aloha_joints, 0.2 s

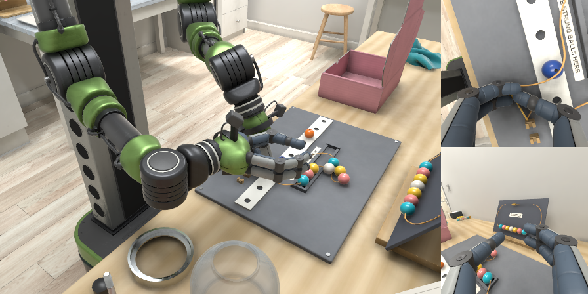R joints 14 8 78 90 -90 -4, 634 -136 150, 81 59 0, 59 -81 0, 30, tips 0 -24 146, 12 23 147, -12 23 147. L joints -38 12 87 -19 -70 -166, 495 -36 5, -5 24 -97, 92 -36 -13, 0, tips 0 6 128, 12 0 129, -12 -9 132. Torso joints 648. Base. Camera 824 -615 523, -49 65 -59, 80 60 0
[-0.671, 0.201, 1.514, -0.334, -1.216, -2.892, 0.00, 0.000, 0.006, 0.128, 0.012, 0.000, 0.129, -0.012, -0.009, 0.132, 0.244, 0.134, 1.366, 1.568, -1.574, -0.069, 0.24, 0.000, -0.024, 0.146, 0.012, 0.023, 0.147, -0.012, 0.023, 0.147, 0.648, 0.000, 0.000, 0.000]

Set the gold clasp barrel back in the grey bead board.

[-0.671, 0.204, 1.509, -0.335, -1.214, -2.891, 0.09, 0.000, 0.016, 0.129, 0.012, -0.015, 0.131, -0.012, -0.015, 0.130, 0.244, 0.134, 1.366, 1.569, -1.574, -0.069, 0.24, 0.000, -0.024, 0.145, 0.012, 0.023, 0.147, -0.012, 0.023, 0.147, 0.648, 0.000, 0.000, 0.000]
